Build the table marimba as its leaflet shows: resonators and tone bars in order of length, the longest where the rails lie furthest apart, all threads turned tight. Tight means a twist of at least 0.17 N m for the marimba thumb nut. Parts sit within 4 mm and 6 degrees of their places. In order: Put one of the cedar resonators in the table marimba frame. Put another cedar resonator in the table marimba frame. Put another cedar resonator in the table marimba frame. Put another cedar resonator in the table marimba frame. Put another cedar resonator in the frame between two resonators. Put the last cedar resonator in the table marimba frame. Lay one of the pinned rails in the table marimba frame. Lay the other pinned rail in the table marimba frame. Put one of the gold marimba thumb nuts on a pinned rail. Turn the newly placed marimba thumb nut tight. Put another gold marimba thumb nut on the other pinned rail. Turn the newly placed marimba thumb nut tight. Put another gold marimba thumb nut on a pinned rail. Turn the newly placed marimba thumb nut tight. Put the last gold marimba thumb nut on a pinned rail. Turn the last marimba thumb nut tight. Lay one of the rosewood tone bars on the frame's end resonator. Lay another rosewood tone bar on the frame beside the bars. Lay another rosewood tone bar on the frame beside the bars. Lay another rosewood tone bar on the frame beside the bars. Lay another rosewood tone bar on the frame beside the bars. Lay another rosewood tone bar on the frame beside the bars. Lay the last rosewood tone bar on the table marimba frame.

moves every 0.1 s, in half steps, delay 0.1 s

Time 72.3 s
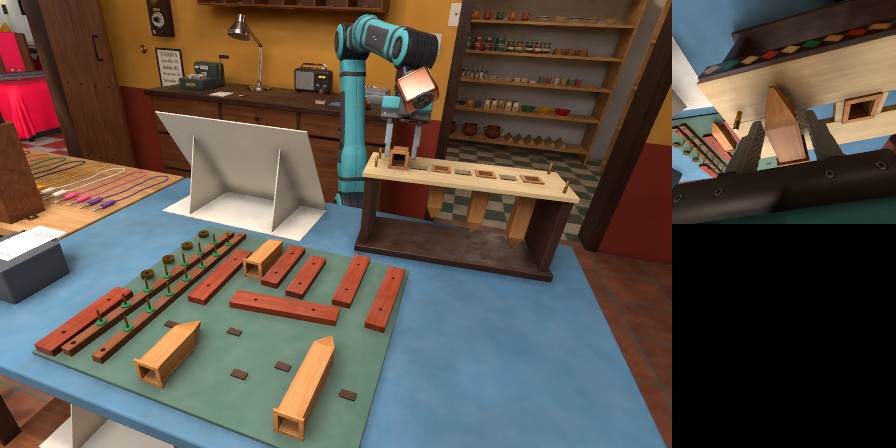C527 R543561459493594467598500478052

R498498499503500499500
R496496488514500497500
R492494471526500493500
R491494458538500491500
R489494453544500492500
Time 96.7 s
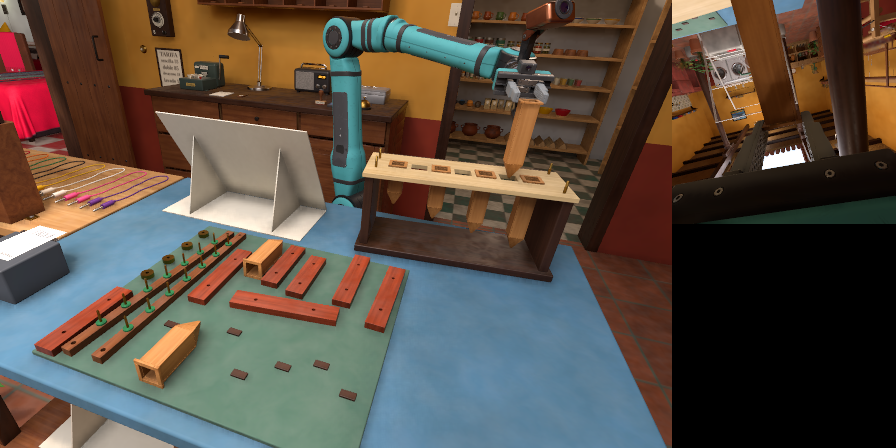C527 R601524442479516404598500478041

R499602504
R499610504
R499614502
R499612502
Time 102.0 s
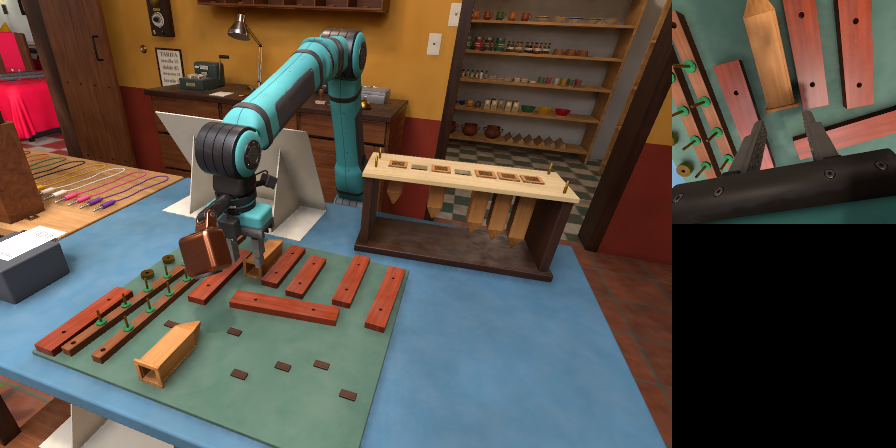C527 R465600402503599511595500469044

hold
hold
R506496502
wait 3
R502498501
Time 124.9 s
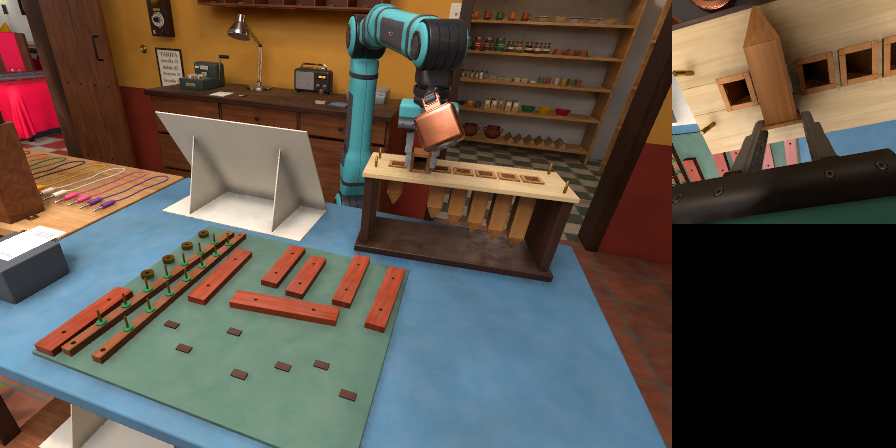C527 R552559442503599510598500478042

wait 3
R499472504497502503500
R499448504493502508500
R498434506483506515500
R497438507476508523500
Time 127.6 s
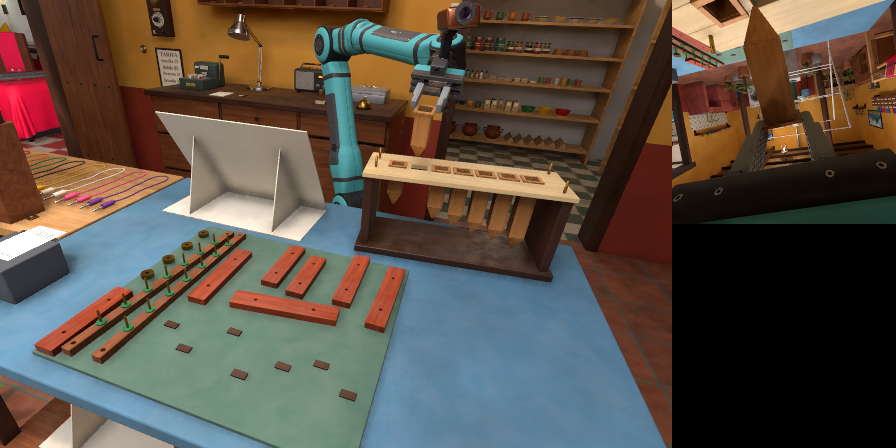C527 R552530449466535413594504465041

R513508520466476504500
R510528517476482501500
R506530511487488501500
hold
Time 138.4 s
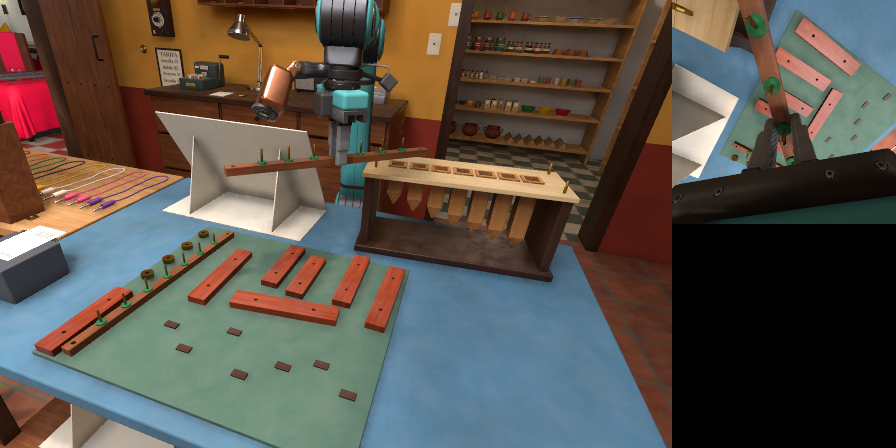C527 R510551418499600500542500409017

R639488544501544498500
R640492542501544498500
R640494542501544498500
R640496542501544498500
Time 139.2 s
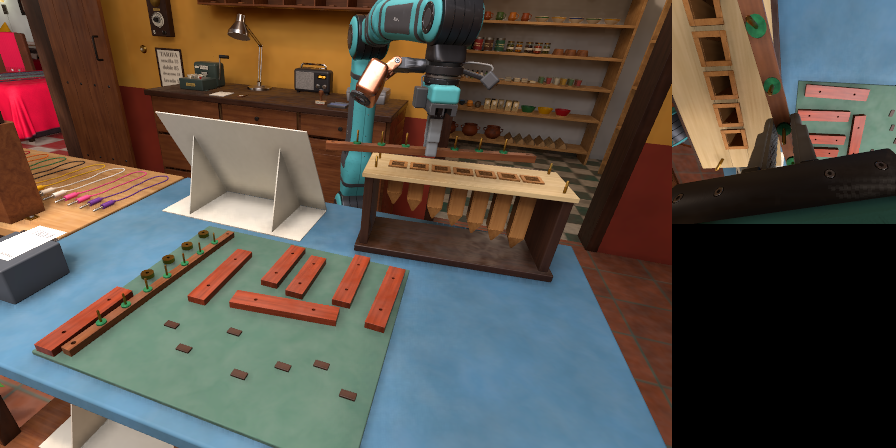C527 R555550431500600499494499400017

R615520535501536498500
R589530526501528498500
R554526517
R525516508501508498500
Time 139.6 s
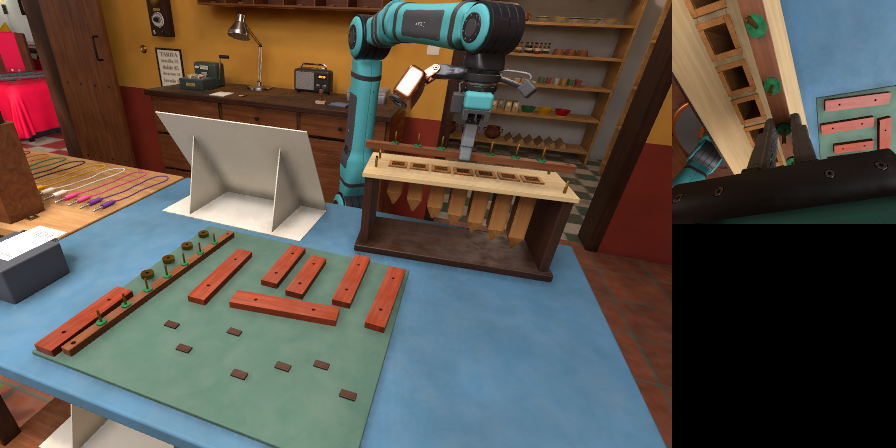C527 R573553436500600500474500404017

hold
hold
R499498502
hold
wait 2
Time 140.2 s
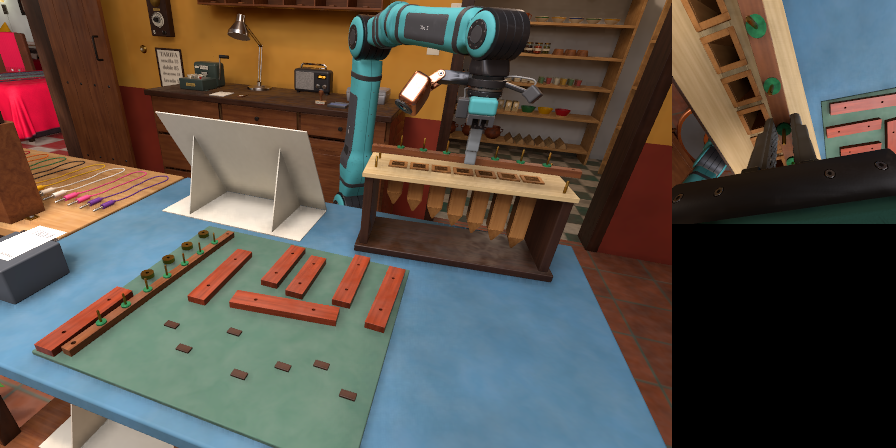C527 R576555436500600500472500404017

R497498503
hold
hold
R497496501
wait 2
R497502501
R496508500
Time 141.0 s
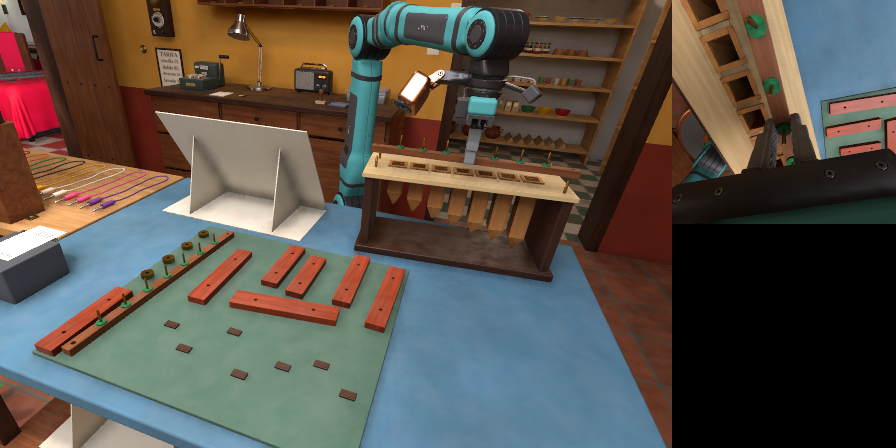C527 R575555436500600500472500404017

R496512500
R497512501
R499510502
R499508502
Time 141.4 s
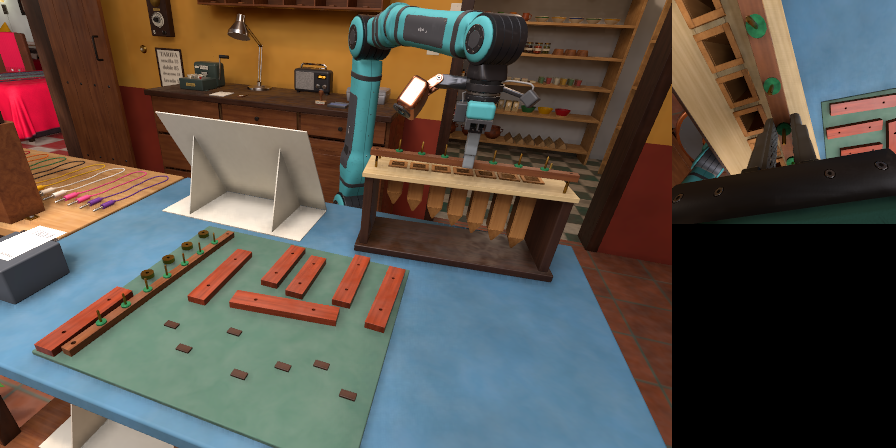C527 R575557436500600500472500404017

R499510504
R497514503
R499514502
R499512502
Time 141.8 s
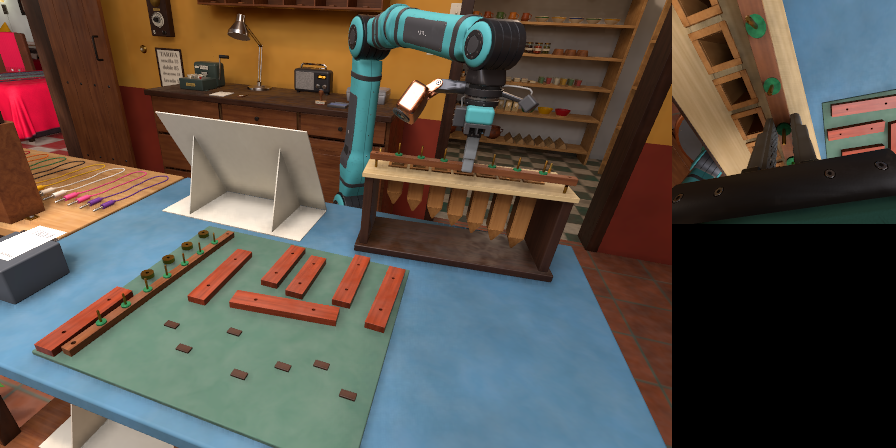C527 R575559436500600500472500404017

R499510502
R499508502
hold
R497502501
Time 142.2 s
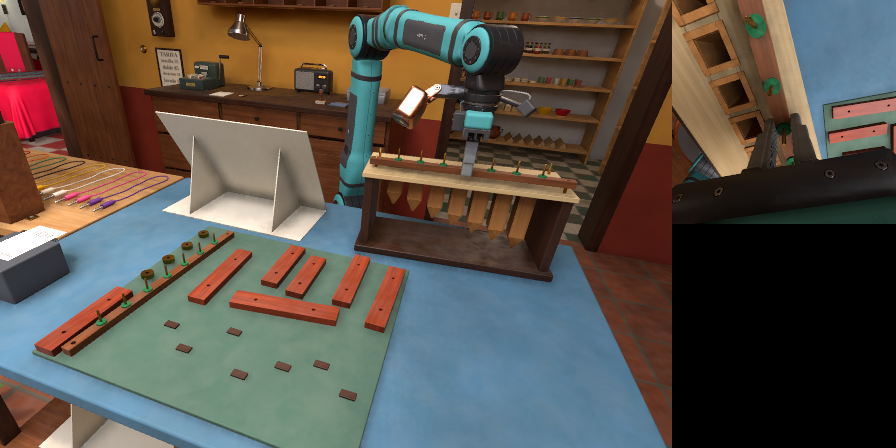C527 R575561436501600500472500404017

hold
R497498503501500503500
R497498503
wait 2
R497500503500500504500
hold
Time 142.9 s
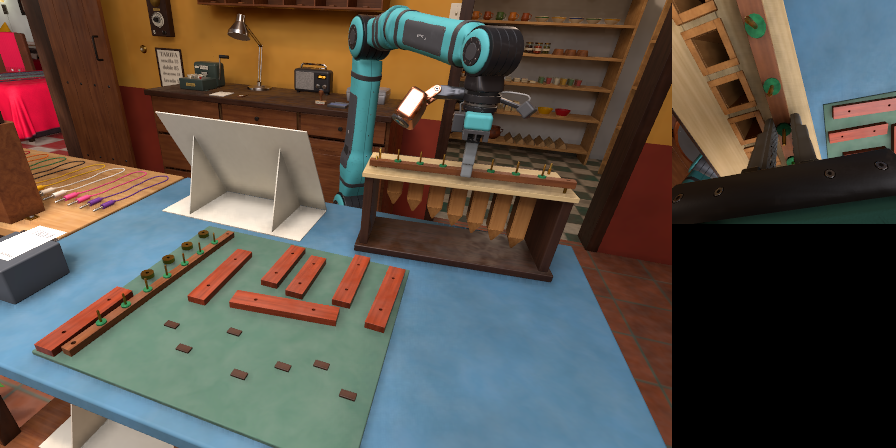C527 R575561436501600500472500404017

R496500500
R498500499
R498500499501500503500
R500500500
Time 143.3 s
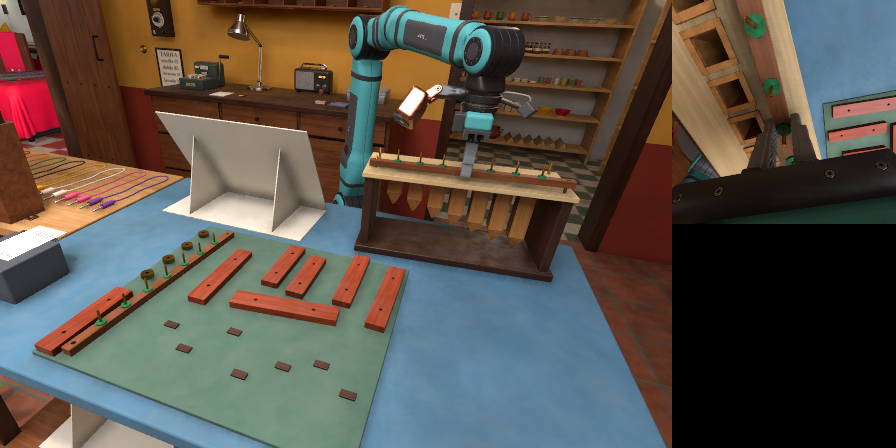C527 R575562436500600500472500404017

R502498501
R501498503
R500498504
R498498506
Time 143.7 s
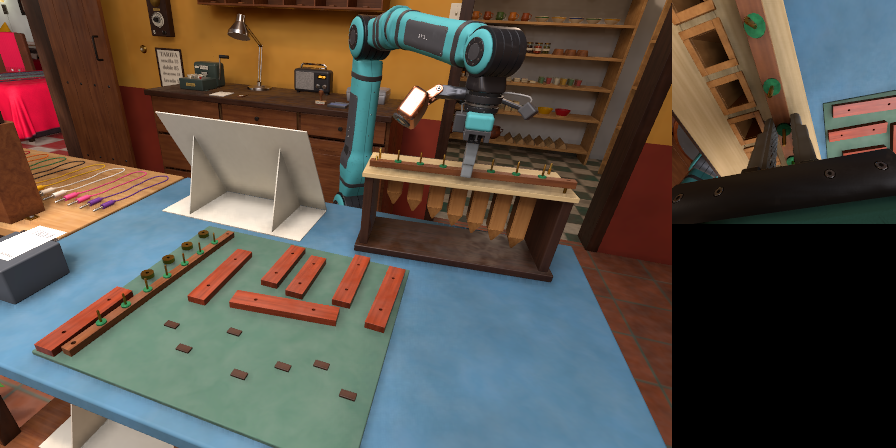C527 R575562436499600501472500404017

R496498505
hold
R496498500
hold
R496496499
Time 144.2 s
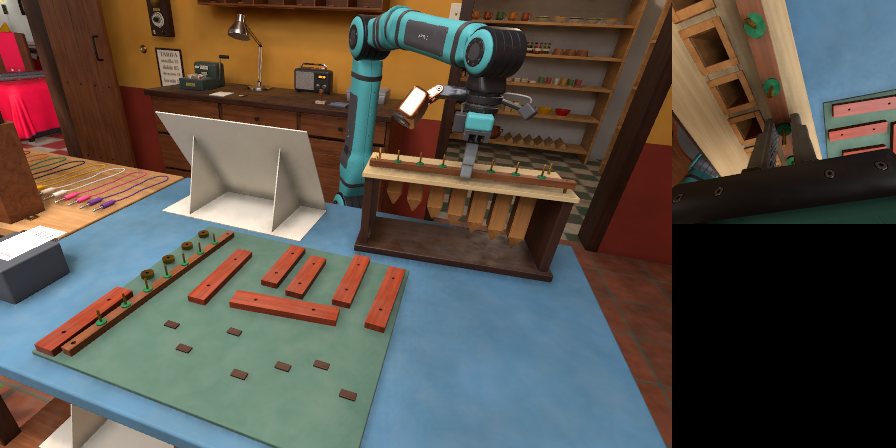C527 R575562436498600501472500404017

R496498499
R497498501
R499502502
R499506502
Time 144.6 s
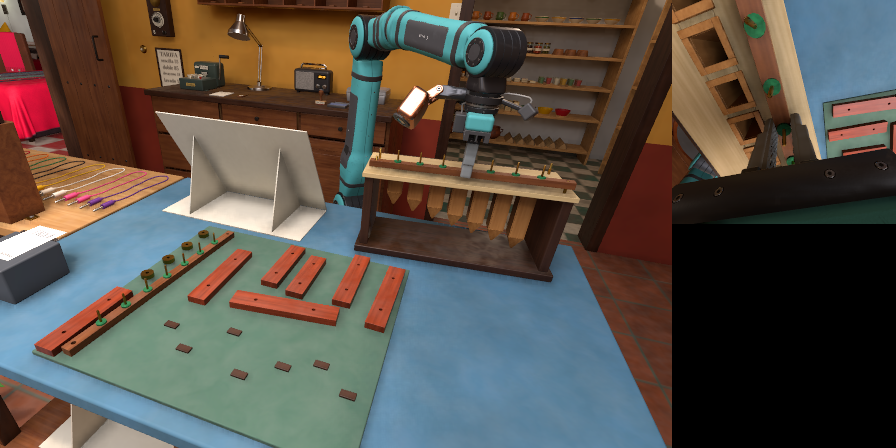C527 R575562436498600501472500404017

R499508502
R499508502
hold
hold
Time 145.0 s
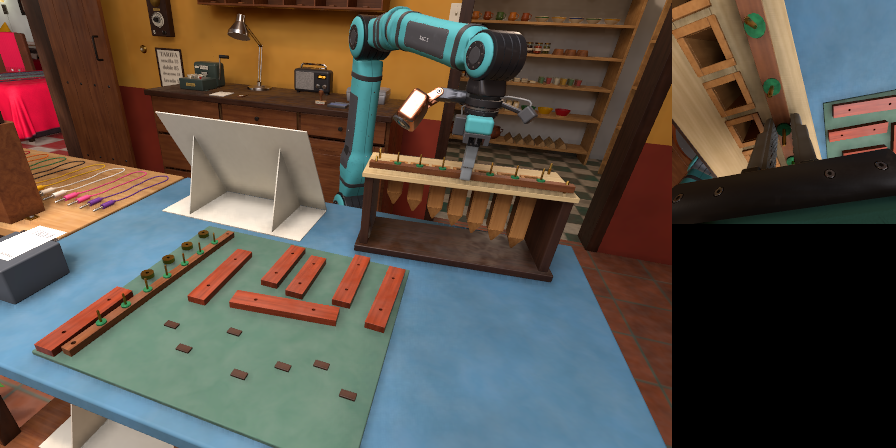C527 R575563436498600501472500404017

hold
hold
R499500502499500497510
R499500502499500497506
hold
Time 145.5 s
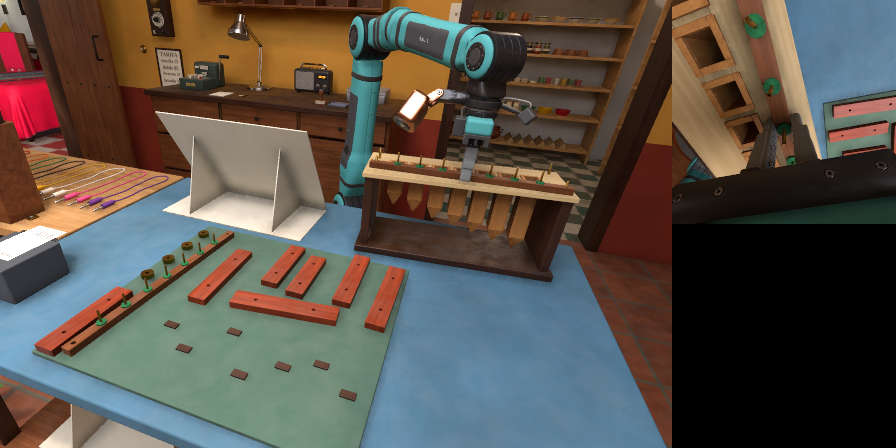C527 R575564436498600501472500404027

R497498503
R497482503
R497456503
R487428499500496500500
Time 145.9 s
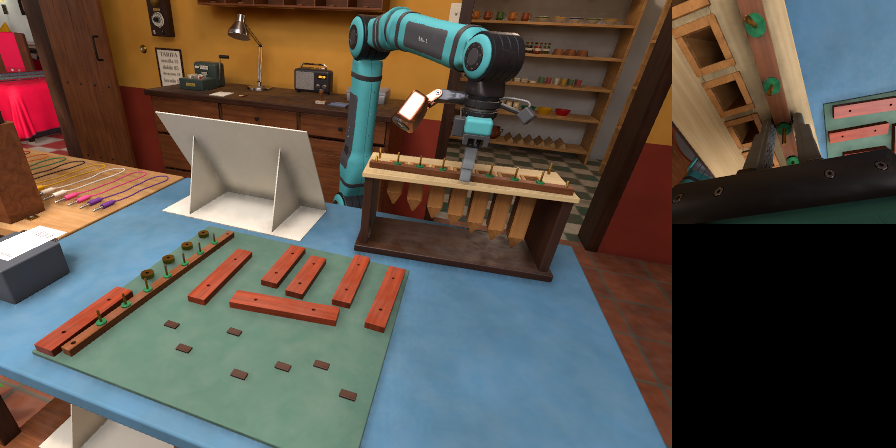C527 R575563436499600501472500404023

R468410494500490500500
R437424486500482500507
R404458477500474500500
R379494469500466500500
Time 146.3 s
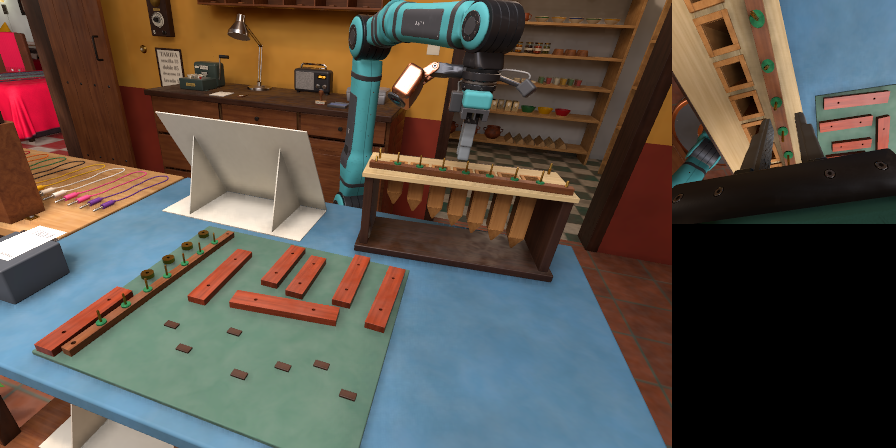C527 R569551435499600500478500402030

R367520467500462500500
R364530464500462500500
R364534464500462500500
R364536464500462500500
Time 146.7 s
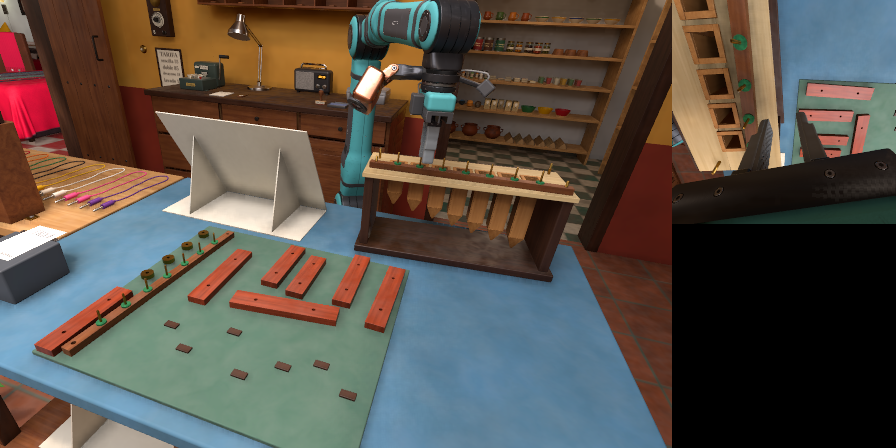C527 R548553429499600501498501400030

R363538465500462500500
R364538468500462500500
R364540468499462502500
R364542468497462501500
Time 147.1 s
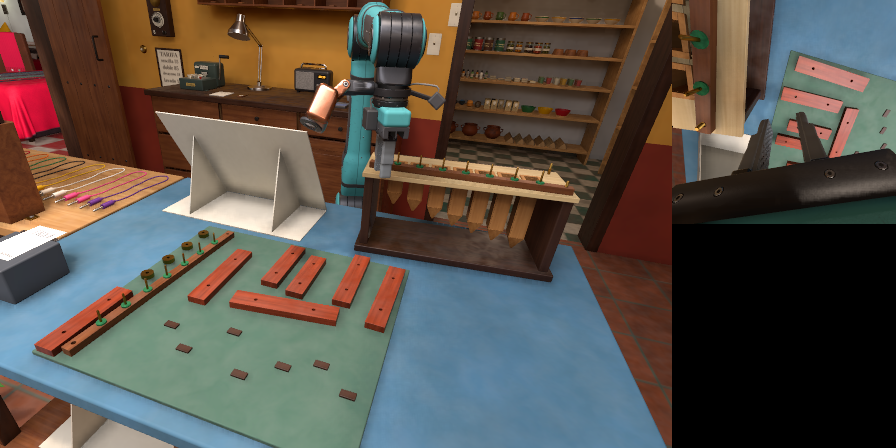C527 R526560423500600501520501402030

R364544470497462501500
R365544471497462501500
R365544472499462502500
R365546471499462502500
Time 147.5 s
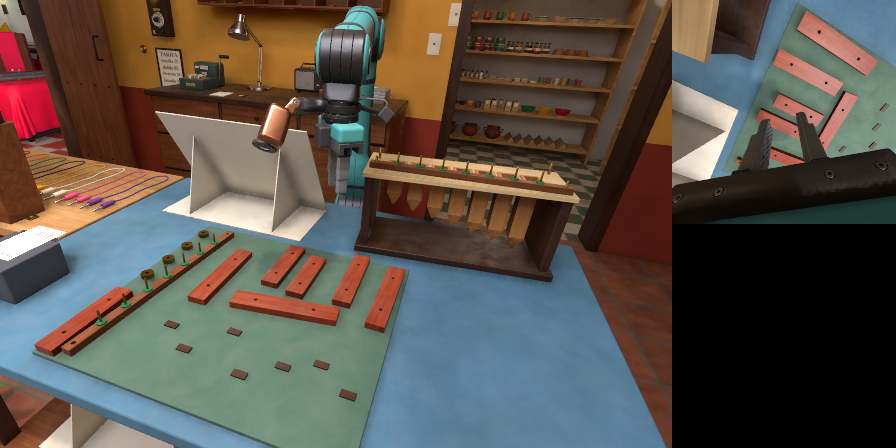C527 R505567418500600500541500409030

R365546471500464500500
R367546471500464500500
R367546471500464500500
R368548469499462502500
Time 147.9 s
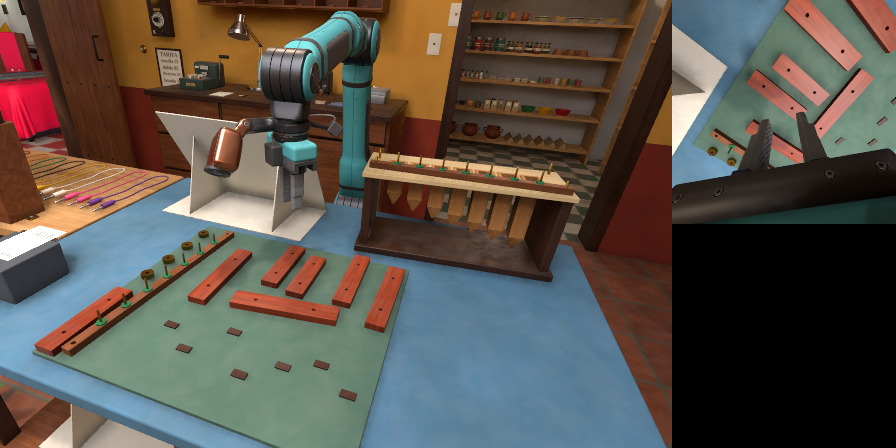C527 R483574413500600501559501419030

R368548469497462501500
R368548469497462501500
R368546469497464501500
R371546468499464502500
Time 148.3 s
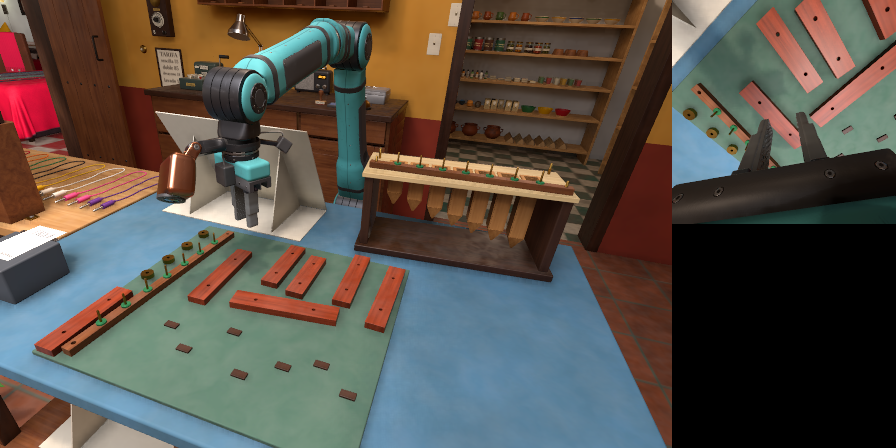C527 R461582408500600500575500433030

R371548468499464502500
R372550469500462500500
R372554469500464500500
R386558472500468500500
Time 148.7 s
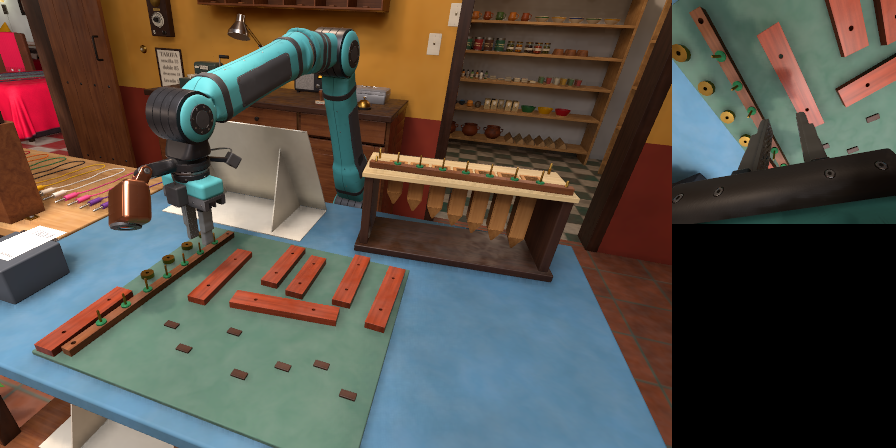C527 R440591403500600500587500450030

R410560477499474502500
R442550488499482502500
R470530495
hold
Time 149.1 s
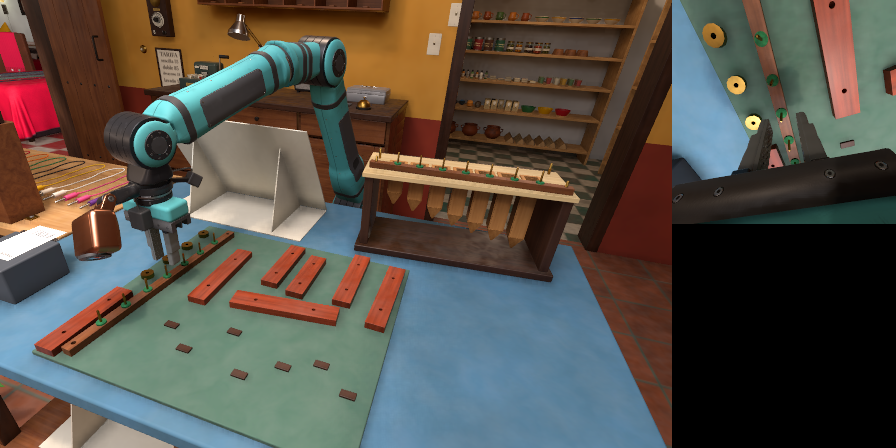C527 R426600399500600500593500463030

hold
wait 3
R504496501
R506494502
hold
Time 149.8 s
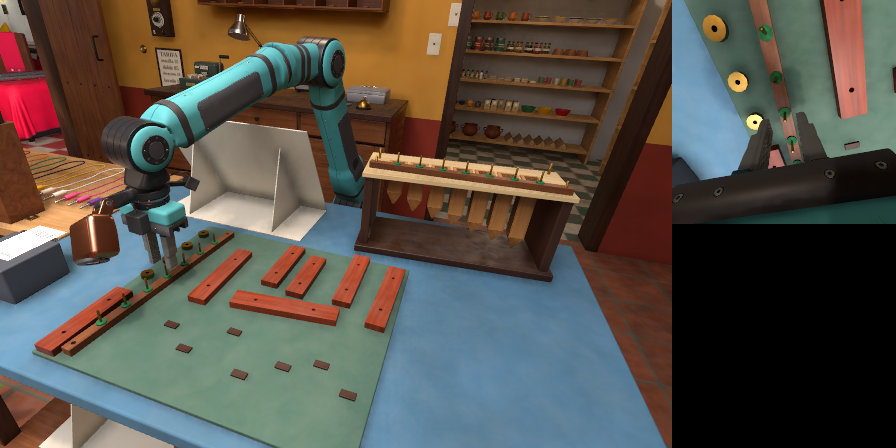C527 R425601399500600500593500464030

R504496501
hold
hold
R502518501
R502538501
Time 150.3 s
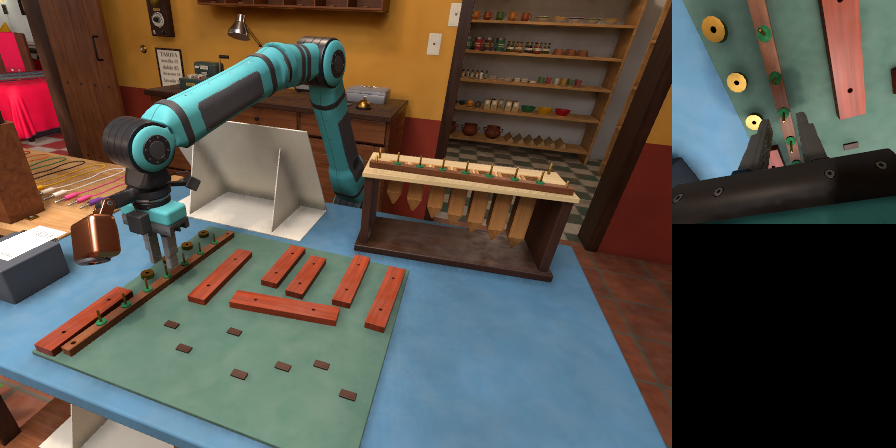C527 R425601399500600500593500464030

R501554503
R501554503
R501540503
R502524501
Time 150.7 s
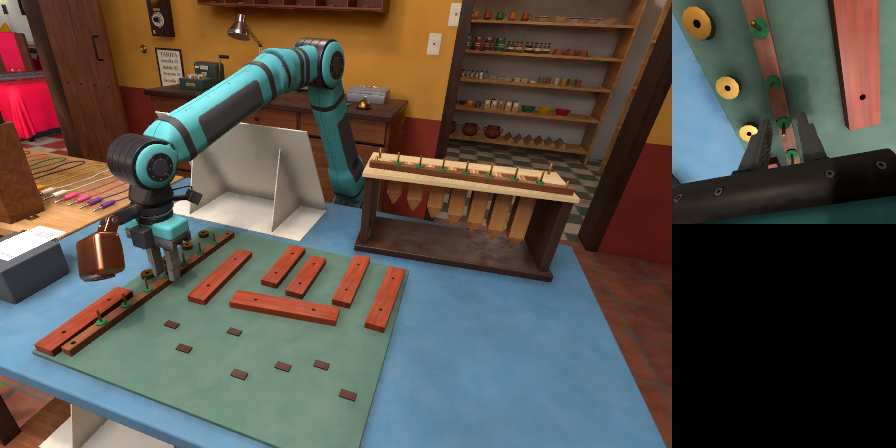C527 R425609399500600500593500464030

hold
hold
R501498503
R501498503500500500493
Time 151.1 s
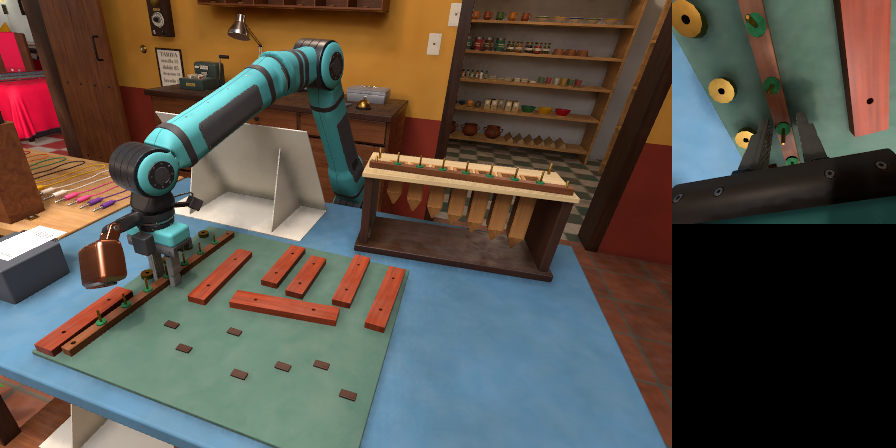C527 R425612399500600500593500464030

hold
R502496501500502500493
R502496501500500500493
R502496501500500500493
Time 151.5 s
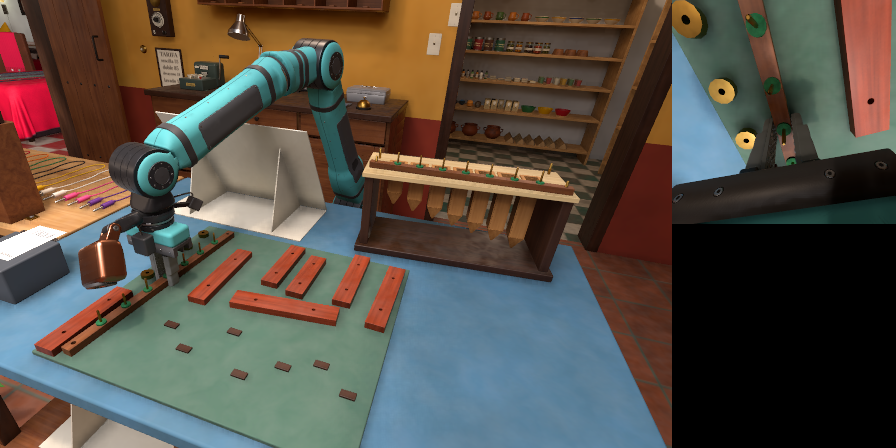C527 R425612399500600500593500464018

hold
hold
R501496503500500500493
R501496503500500500504
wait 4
R502470501
R504440501
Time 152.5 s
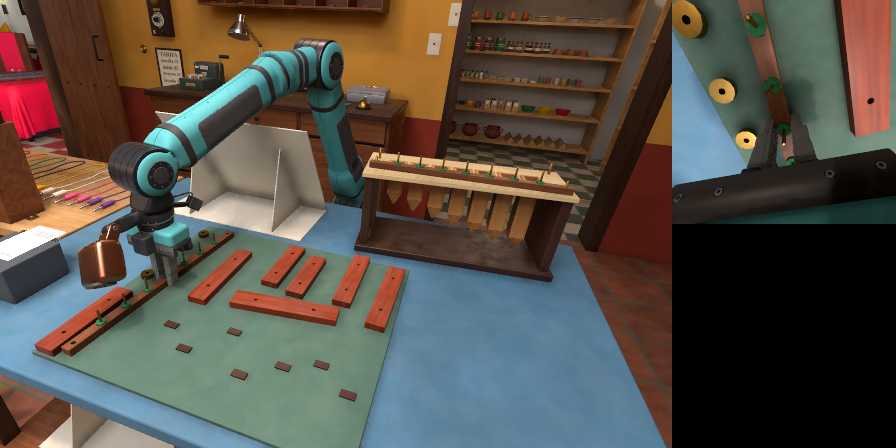C527 R425612399500600500593500464017

R507400503498502499500
R516376508498504499500
R535366516500508500500
R555368524500514500500
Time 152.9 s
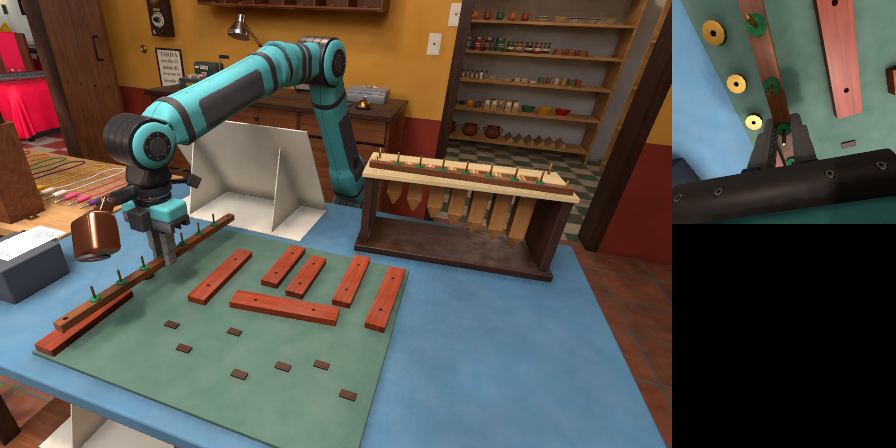C527 R426597399501600500593499463017

R576380530500518500500
R591390536500522500500
R602402540500526500500
R610410543500528500500
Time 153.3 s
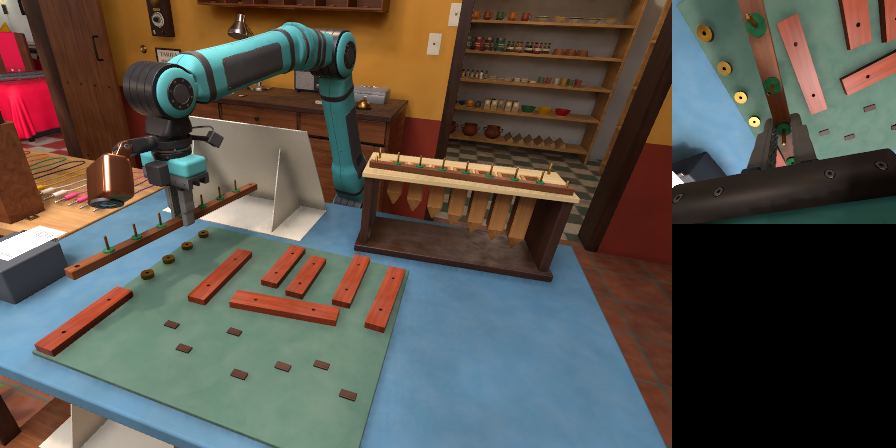C527 R438578404500600500588500453017

R613416547500528500500
R615420545500528500500
R617424546500528500500
R620426545500528500500
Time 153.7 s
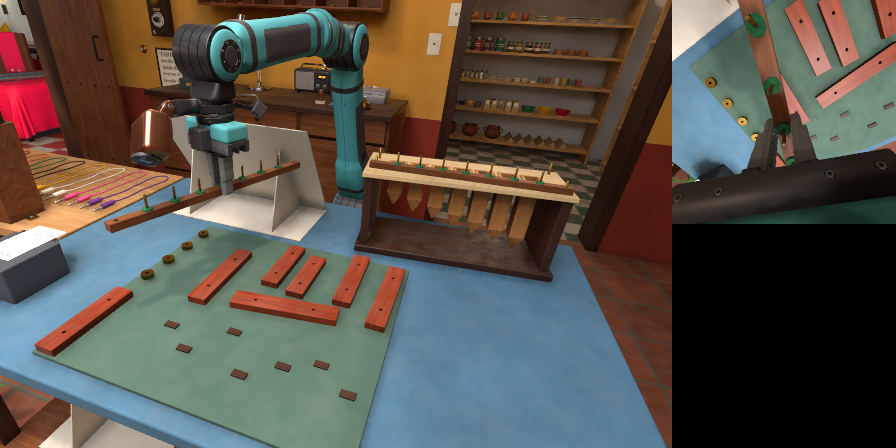C527 R456565411500600500580500440017

R624428547500528500500
R625434547501530498500
R626440545501530498500
R628444546501532498500
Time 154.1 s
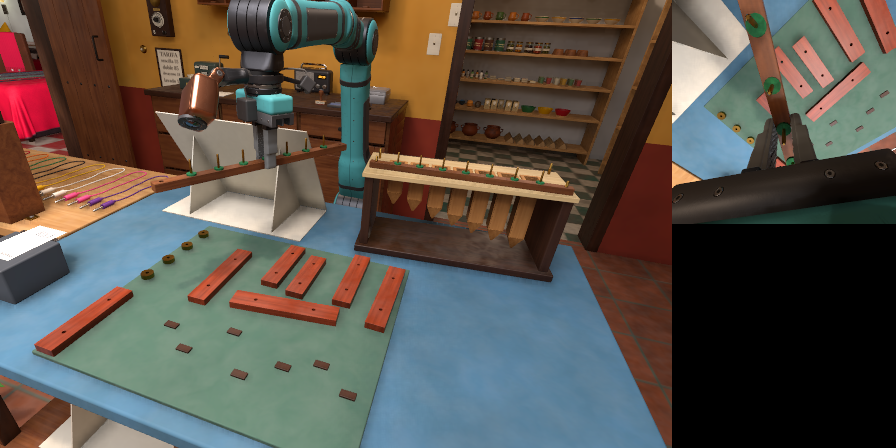C527 R476554418500600500569500427017

R632450548500530500500
R633456550500532500500
R632462552501532498500
R632466552501532498500
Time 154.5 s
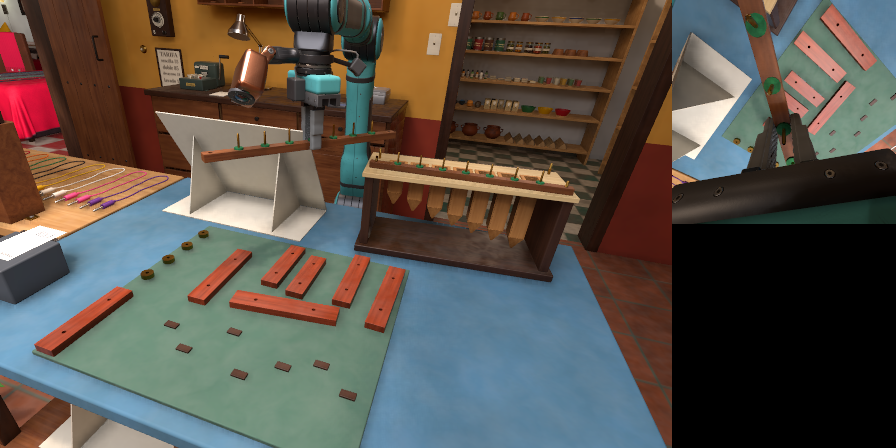C527 R497546425499600500555500416017

R633474555501532498500
R634478557501532498500
R634486557501534498500
R634492557501534498500
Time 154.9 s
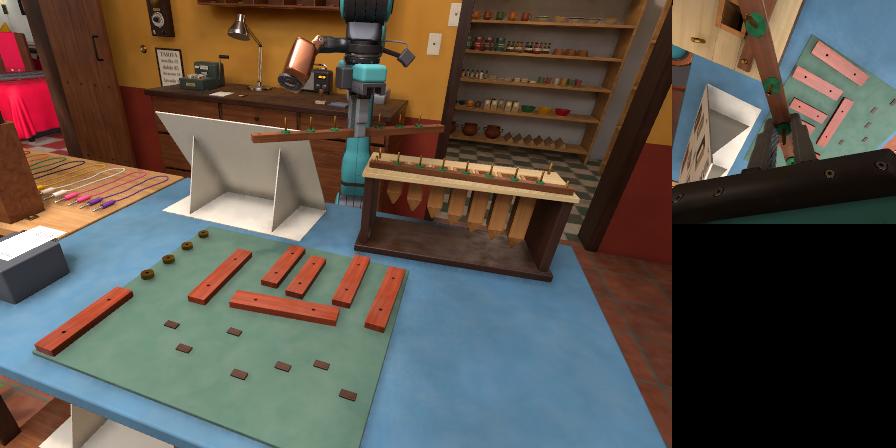C527 R518542434500600500538500407017

R634498557501534498500
R634502559500534500500
R634508559501534498500
R632514557501534498500
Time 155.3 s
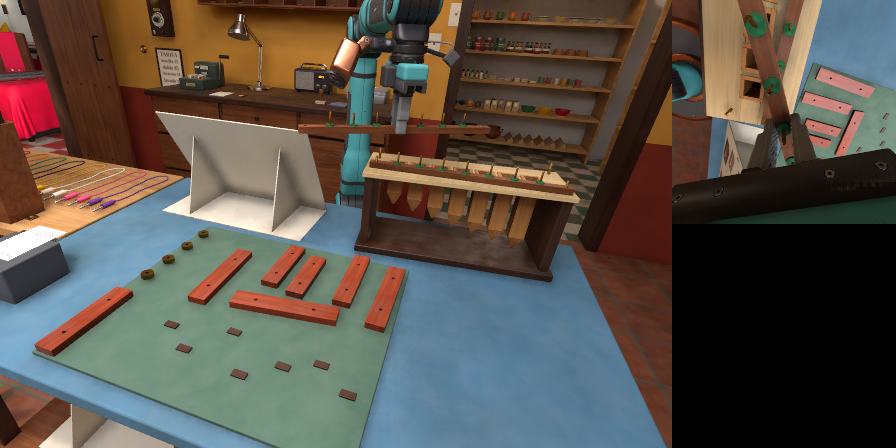C527 R540542443499600500519500402017

R633520555501532498500
R633524555501532498500
R633528555501532498500
R628536552501532498500
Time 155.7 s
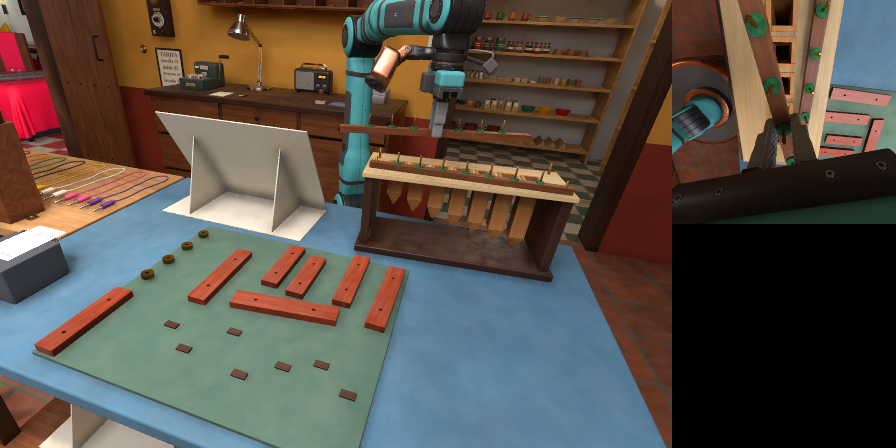C527 R562546451499600500500500400017

R605544544501526498500
R579548533501518498500
R546536520501510498500
R522520509
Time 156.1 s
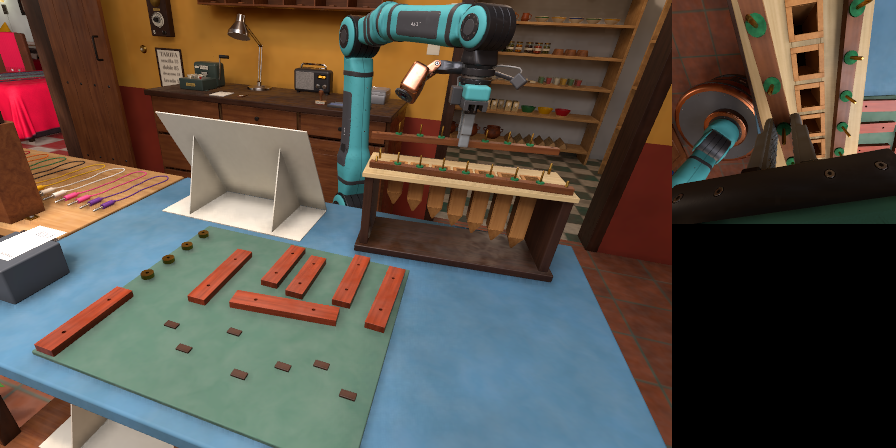C527 R578553458500600500486500401017

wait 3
R499498502
hold
R497500503
hold
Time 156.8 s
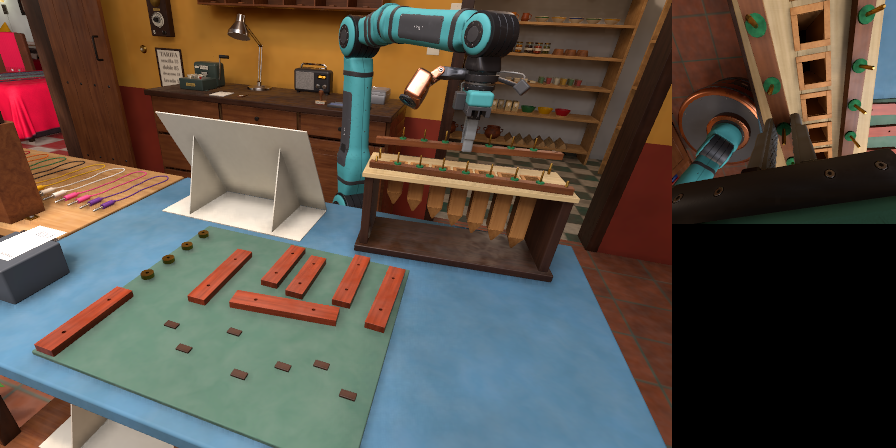C527 R580555459500600500485500401017

hold
hold
hold
R499502502
R497508501
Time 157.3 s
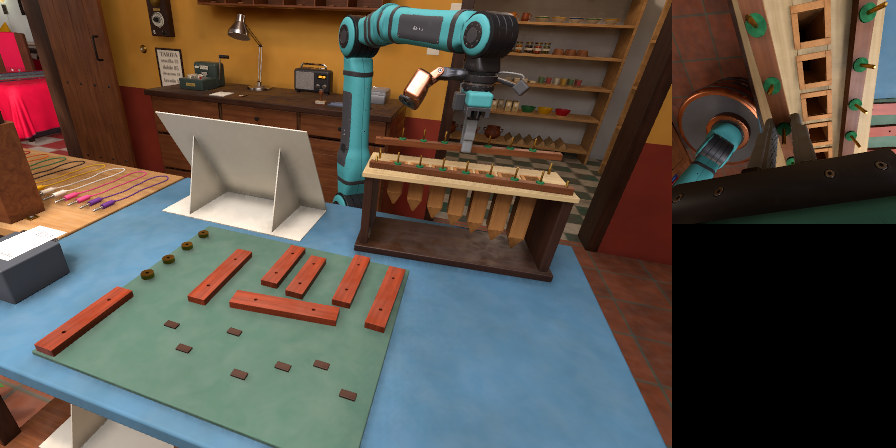C527 R580555459500600500485500401017

R497512501
R497512501
R499510502
R499510504
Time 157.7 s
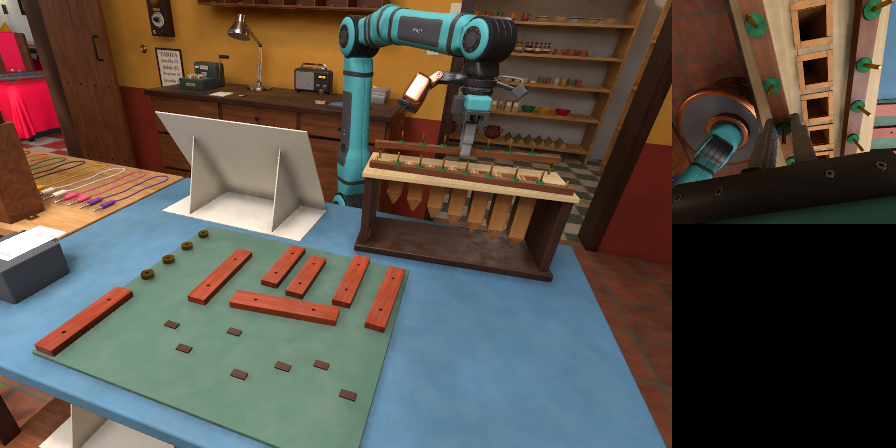C527 R580557459500600500485500401017

R499512504
R499514504
R499514502
R499512502
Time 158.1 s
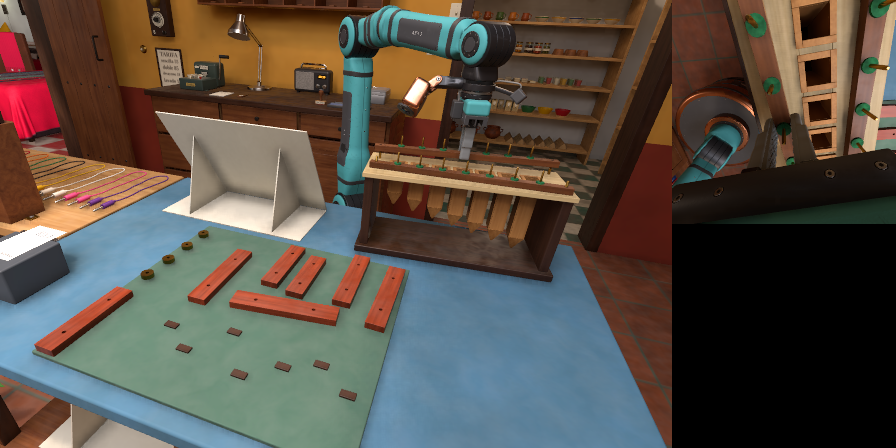C527 R580559459500600500485500401017

R499510502
R499508502
hold
hold
